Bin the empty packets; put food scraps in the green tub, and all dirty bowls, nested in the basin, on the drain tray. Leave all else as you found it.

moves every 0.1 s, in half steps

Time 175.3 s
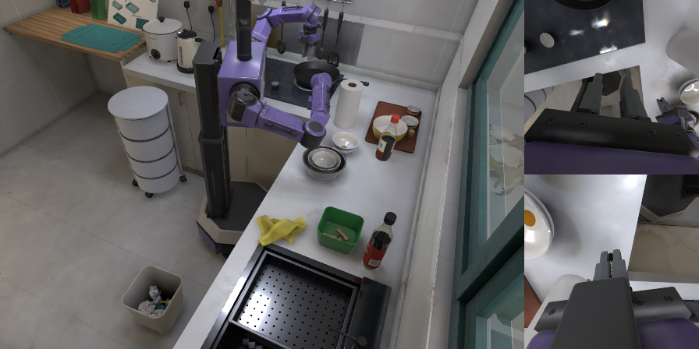C545 R568756601500600500402500518007e550710516 L559708671500600500564500424030e508683731

R504430371498494501500e462456388
R506436364498494501500e449458389
R505444362498494501500e437460392
R505450358498492501500e426462396
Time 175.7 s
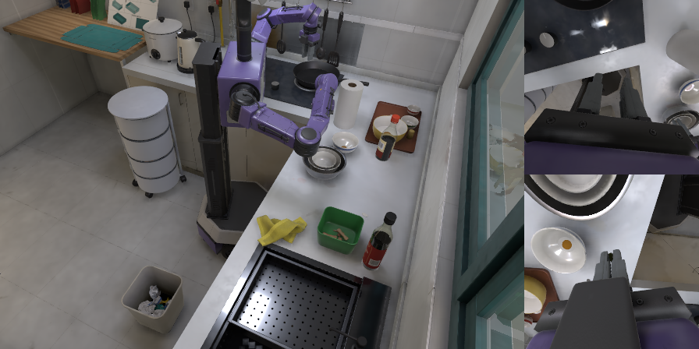C545 R569743574501600500401501514007e541702496 L559708671500600500564500423030e508683731

R505456356498492501500e416464402
R506464353499492503500e409472412
R506470353498492501500
R508476353498492501500
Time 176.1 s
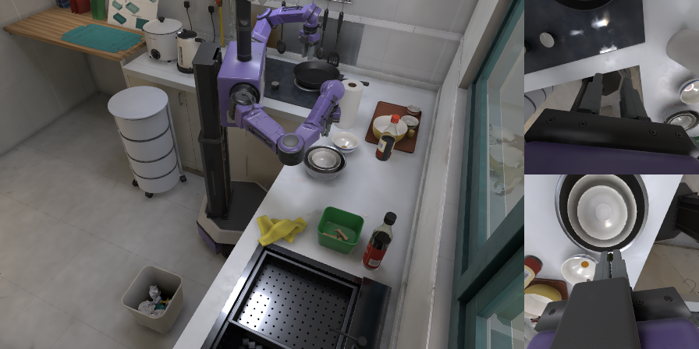C545 R570735547500600501400500509007e524696479 L559708671500600500564500423030e508683731

R507480351498494501500
R507484351498494501500
R506488349498492501500
R506494349498492501500
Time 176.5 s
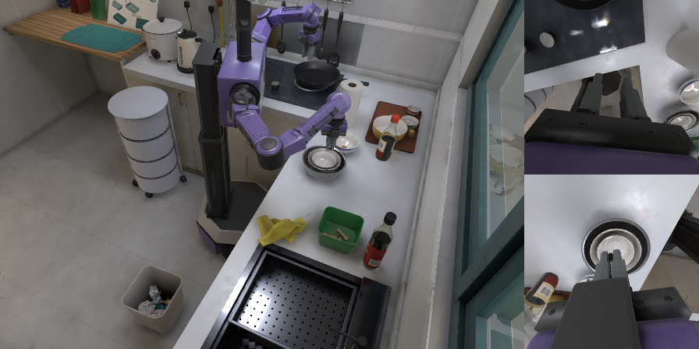C545 R571732520500600500400500504007e506692469 L559708671500600500564500423030e509683731

R506498349500492500500
R506504349498494501500
R506508349498492501500
R506516349498492501500
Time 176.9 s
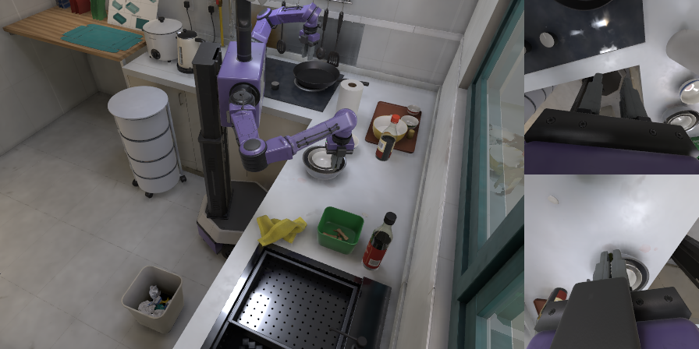C545 R572732497500600501400500500007e494691466 L559708671500600500564500424030e509683731

R507522351498492501500
R507528351498494501500
R506536353498494501500
R505544358497494499500
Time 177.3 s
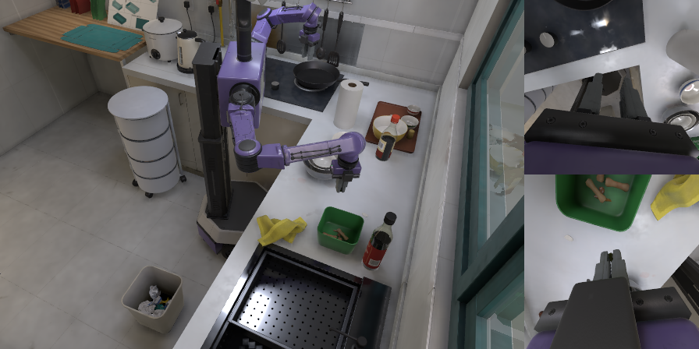C545 R574736469500600501400500495007e491692466 L559708671500600500564500424030e509683731

R506554370497492499500
R503570406
R503586443
R501598476
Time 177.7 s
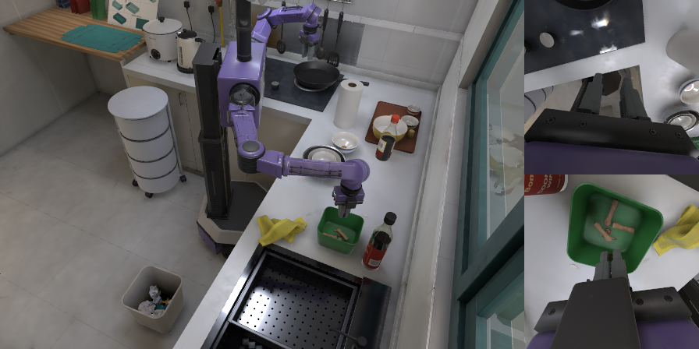C545 R574749448500600500400500491007e493693466 L559708671500600500564500423030e509683731

R501600491
R499590498e507522501 Le501500502
R500574500
R500546500
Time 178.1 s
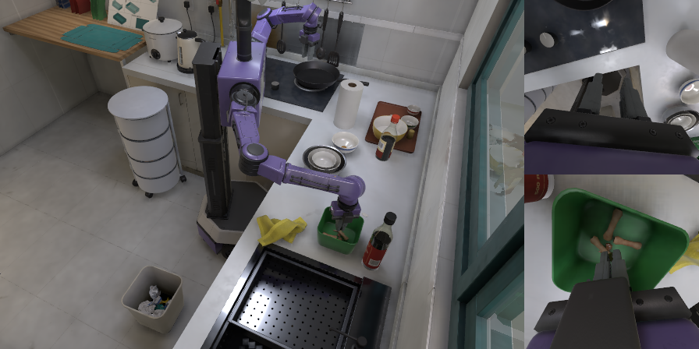C545 R574766447499600500400499491007e494697466 L559708671500600500564500423030e509683731

R500520500499500498515
hold
R498498501500500500500
hold
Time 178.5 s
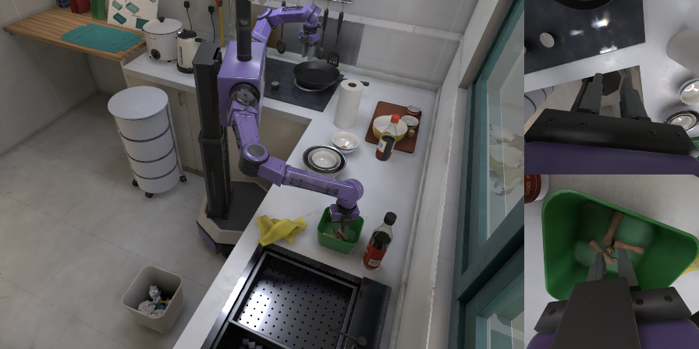C545 R574768447500600500400500491022e494697466 L559708671500600500564500423030e509683731

hold
hold
R500480500
R500456500
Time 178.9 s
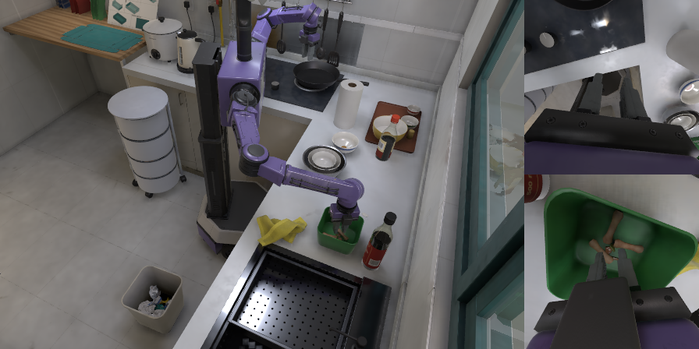C545 R575766447500600500400500491022e494697466 L559708671500600500564500423030e509683731

R500428500
R500410500
R500400500
R501400493
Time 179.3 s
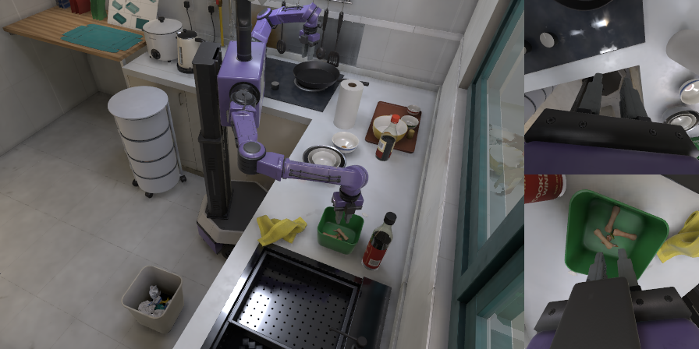C545 R575750446500600500400500491022e493694466 L559708671500600500564500423030e509683731

R503400471494500500500
R507402443487500499500
R507402426480500499500
R506408424480500499500
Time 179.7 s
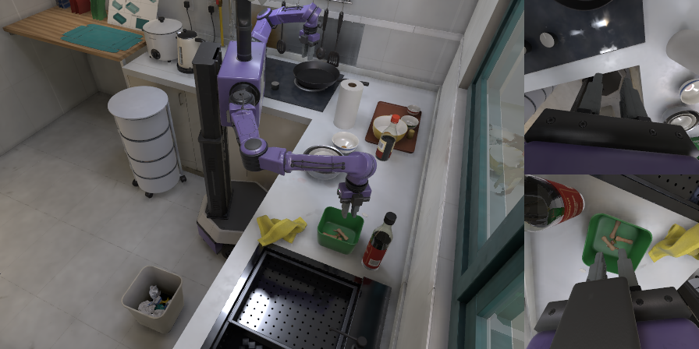C545 R576732436501600491400500491022e496691466 L559708671500600500564500423030e509683731

R505424438483500500500
R506444455487500499500
R503470475
R502488488
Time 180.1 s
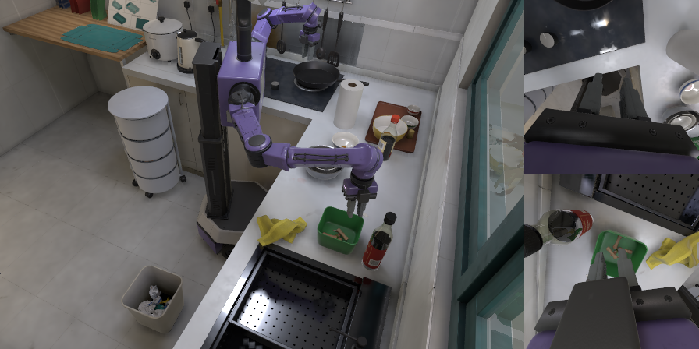C545 R576722429502599485400500491022e500688468 L559708671500600500564500423030e509683731

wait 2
R500500500
hold
B500500505
B500500513
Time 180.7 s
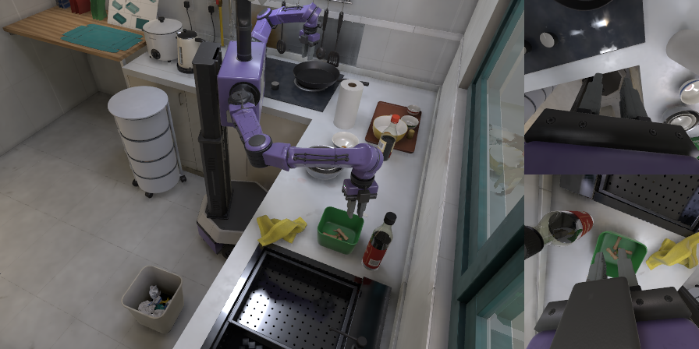C545 R577722429502599484400500491022e500688468 L559708671500600500565500424030e508683731

B500500524
R501498504 B500500534
R503498503 L499500503 B500500543
R503498503 L499500503 B500500551
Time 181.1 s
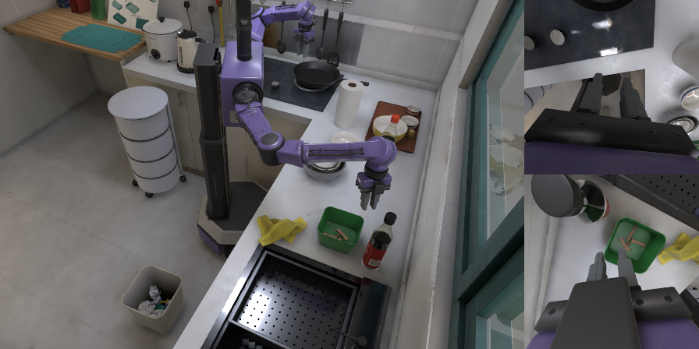C545 R589722437503599485401500483022e512688471 L554708677500600500570500429030e496683734

L499500503 B500500558
R501500502 B500500565
B500500571
R501500504500498500500 L498500501 B500500576
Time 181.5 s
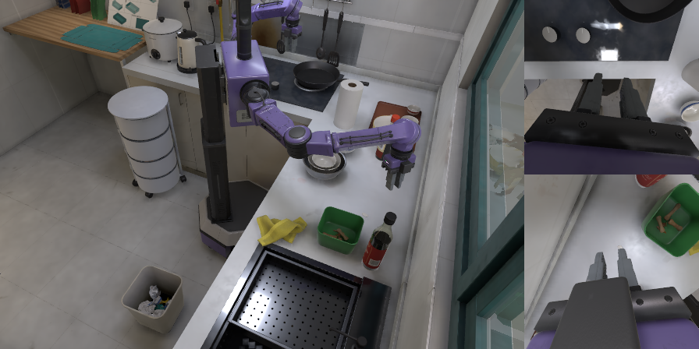C545 R616722460505599485406500467022e536688481 L539708691500600500581500442030e471683737

B500500580
L498500501 B500500582
B500500584
B500500585
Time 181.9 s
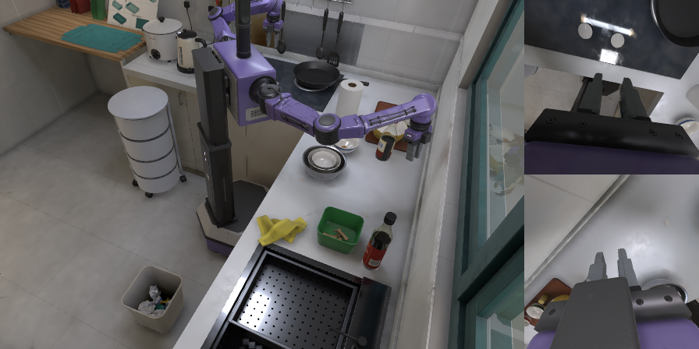C545 R648722504509599487418500442022e562688500 L513708706500600500594500465030e439683733

B500500584
B500500582
B500500579
B500500575
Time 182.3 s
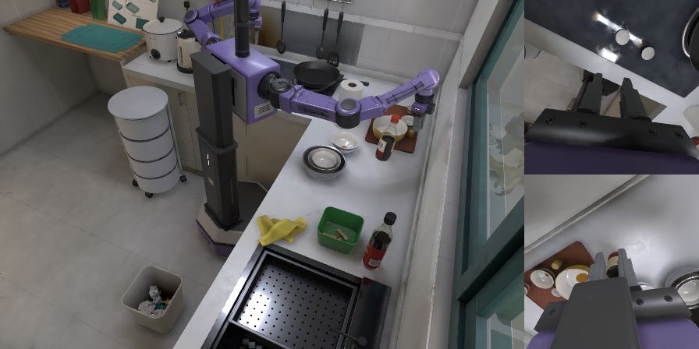C545 R665722544512599489432500426022e584688525 L490708713500600500599500486030e408683722

B500500569
R499498498 B500500562
B500500555
B500500548
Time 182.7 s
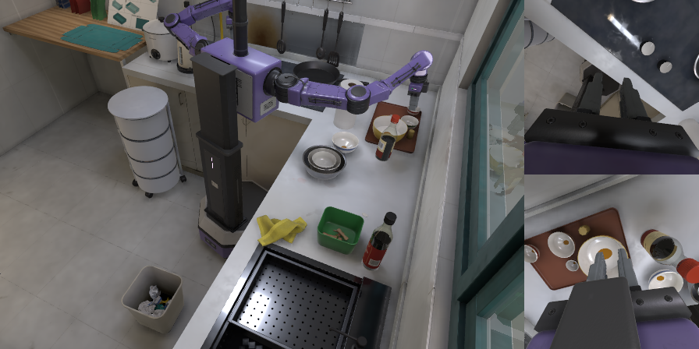C545 R672722587514599492450500414022e596688547 L465708714500600500600500507030e387683708

R501500497 L502500499 B500500539
R501500497 B500500530
R500500496 B500500520
R500502496500502500500 B500500511
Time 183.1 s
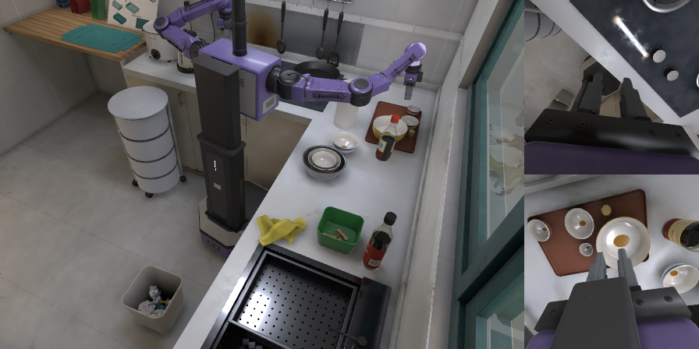C545 R673722605514599493458500409022e600688559 L455708713500600500599500517030e377683700

R500500496 L502498499
hold
R499500498
hold
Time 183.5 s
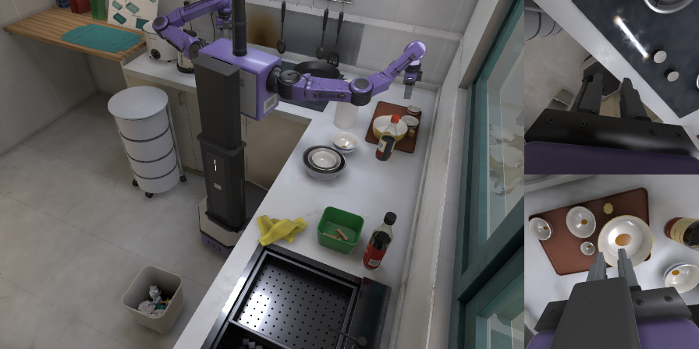C545 R673722606514599493458500409022e601688560 L454708713500600500598500517030e377683699

hold
hold
R507516497499500498500
R516538491499500496508
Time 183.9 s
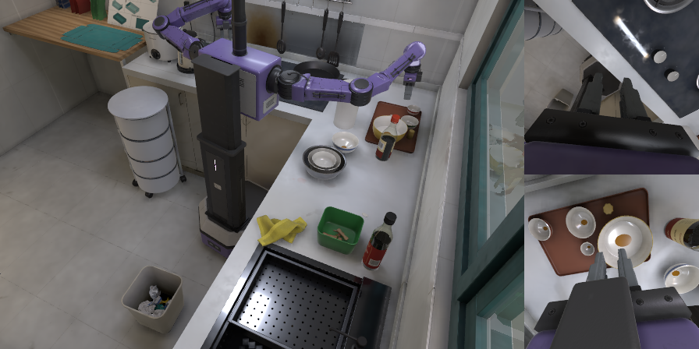C545 R673724606515599493458500409024e600688559 L454708713500600500599500517030e377683699

R529566486497500493500
R540588482496500491513
R546602480496500489500
R549608478495500487500
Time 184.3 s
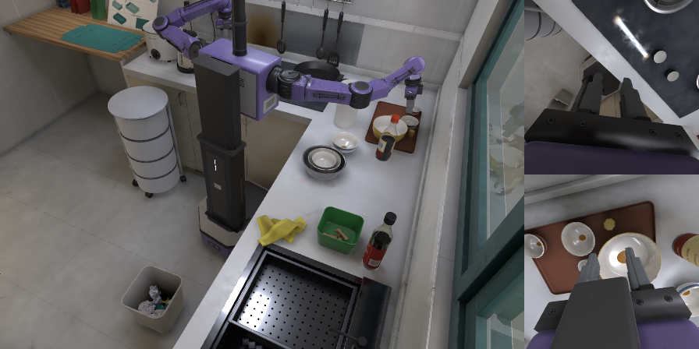C545 R680740602520597490458500409043e601691559 L454708713500600500599500517030e377683699

R548606479495498487500
R544600480496500489500
R535580484496500491500
R526558490497500493500
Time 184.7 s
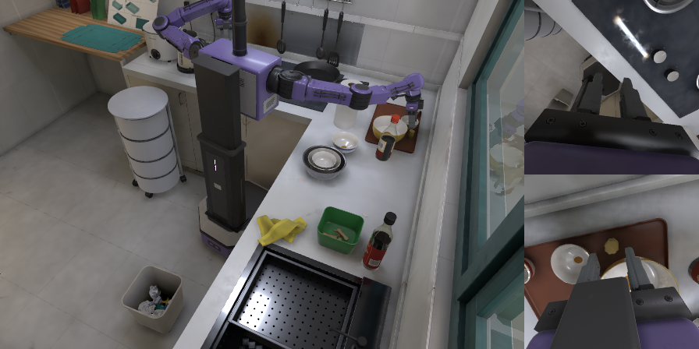C545 R687756599526596487458499409043e601696563 L454708713500600500599500517030e377683699

R515530494
hold
hold
hold
R500500500
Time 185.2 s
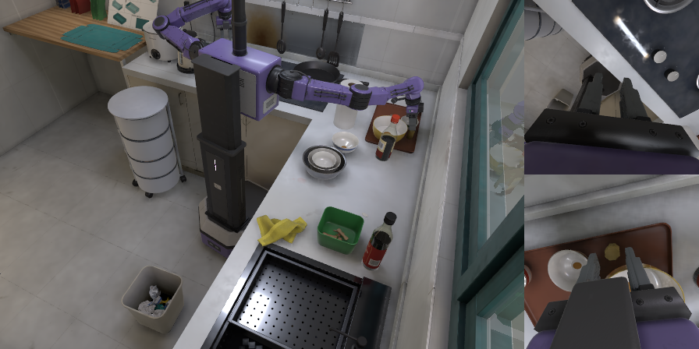C545 R689759598528595487458500409043e602697564 L454708713500600500599500517030e377683699

R502504499
R506520498
R511538496
R515550494
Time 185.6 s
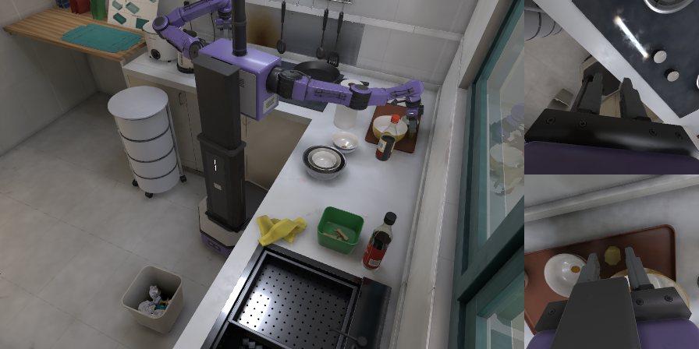C545 R690763598528595487458500409043e602698566 L454708713500600500599500517030e377683699

R514552492
R512546493
R510536494
R506522498
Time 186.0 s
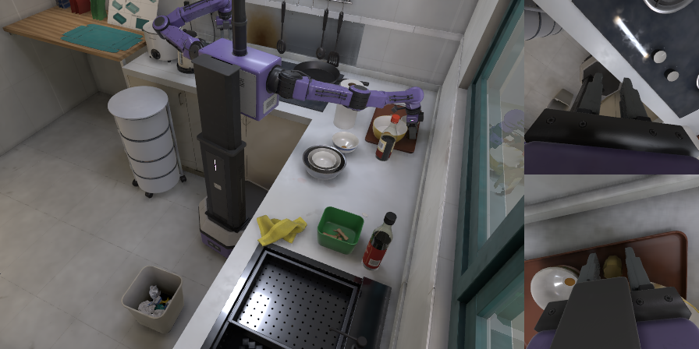C545 R693772596528595487458500409043e602702571 L454708713500600500599500517030e377683699

R504508499500500500479
hold
R500500500
hold
R498496501
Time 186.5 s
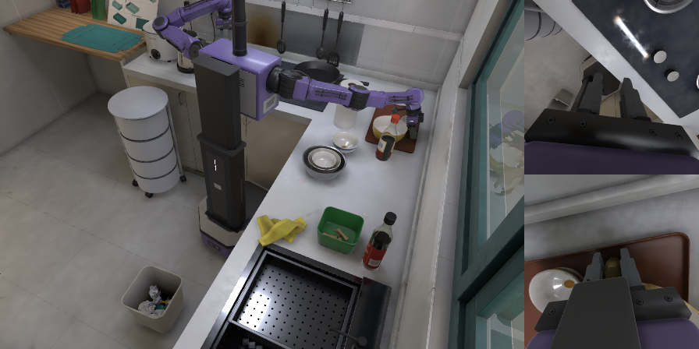C545 R693773597528595487458500409028e602702572 L454708713500600500599500517030e377683699

R494478502
R491456504500500500490
R485432506e496478463
R480416508
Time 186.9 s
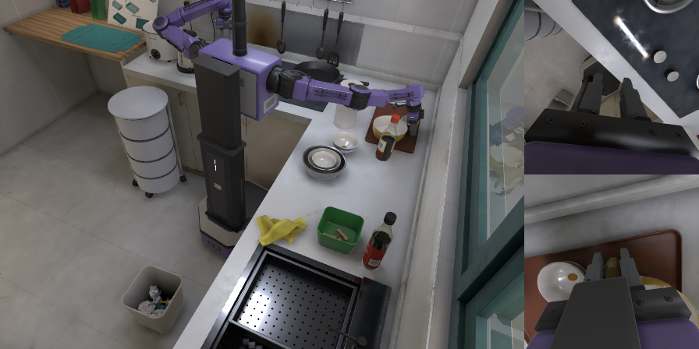C545 R692766597528595487458500409028e602699568 L454708713500600500599500517030e377683699

R478402515501498502500
R475394523501498504500
R468388534502496506504
R461384543503496507500
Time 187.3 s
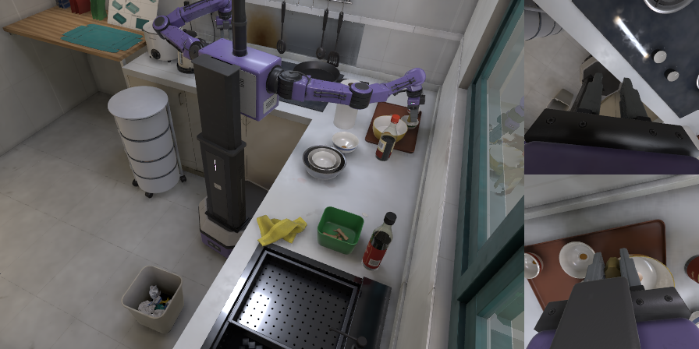C545 R687747601527596488459500409027e601694563 L454708713500600500599500517030e377683699

R452386554504494509500
R444394564504494511500
R436410571505492513500
R432428577505492513500
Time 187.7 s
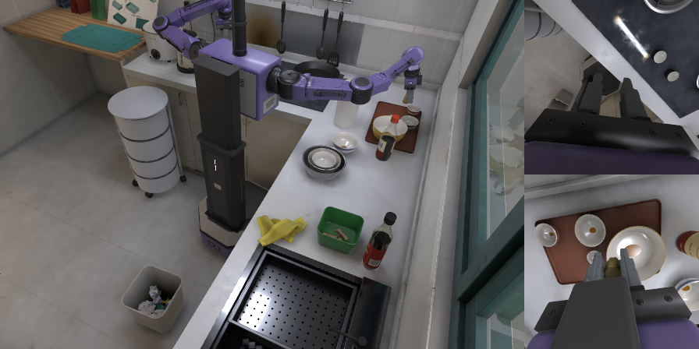C545 R677728612521597492463500407027e602688564 L454708713500600500599500517030e377683699

R441454567503494514500
R452476554502494510500e504496520
R473492530
R488498513501498504500
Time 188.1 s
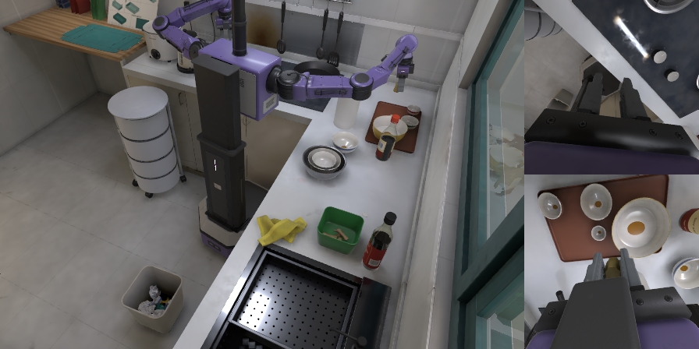C545 R668721622515599494466500406027e602686567 L454708713500600500599500517030e377683699

hold
hold
hold
hold
hold
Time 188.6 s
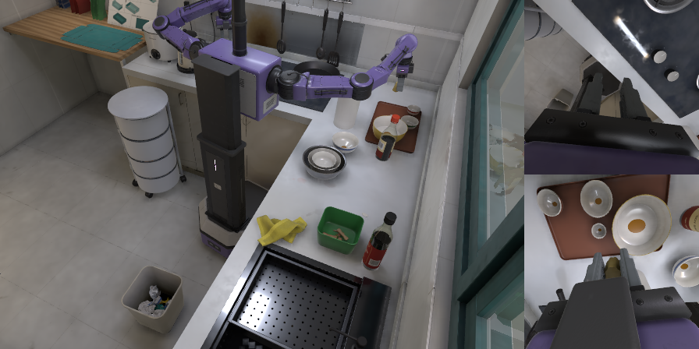C545 R668721622514599495466500406027e602686567 L454708713500600500599500517030e377683699

B500500498
B500500493
B500500484
B500500474
